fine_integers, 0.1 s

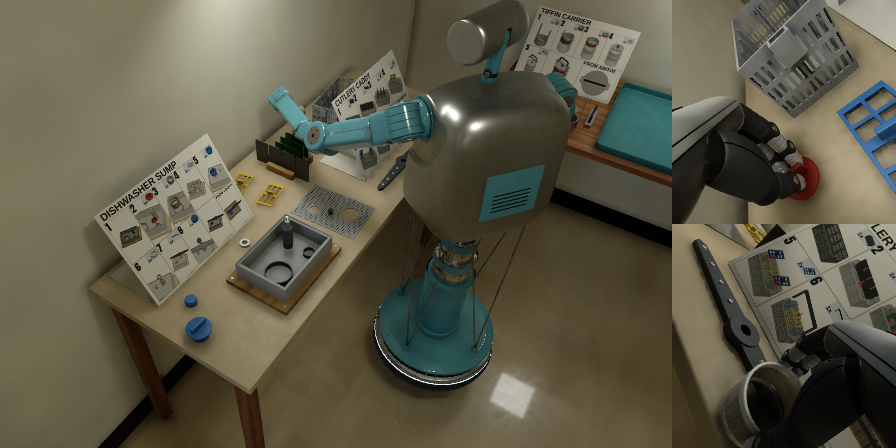R 370 -48 48, 18 14 -97, 36 91 20, 66, tips 14 2 125, 24 83 125, 6 82 125. L 614 367 25, 0 0 -100, -77 64 0, 3, tips 15 -38 125, 24 -56 125, 6 -55 125. Base. Camera -992 852 1241, 65 -27 -71, -34 -94 4
37021,-4783,4805,5815,29232,2657,6551,1449,198,12477,2400,8267,12547,642,8230,12511,61393,36695,2525,13253,-28476,34,287,1542,-3803,12476,2402,-5647,12513,647,-5533,12521,0,0,0

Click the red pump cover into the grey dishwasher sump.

37019,-4774,4803,5816,29230,2662,5102,1517,1465,12476,2287,7659,12528,638,7604,12416,61393,36704,2516,13256,-28474,38,0,1636,-5247,12006,2297,-5148,12317,541,-4935,12253,9,-17,1
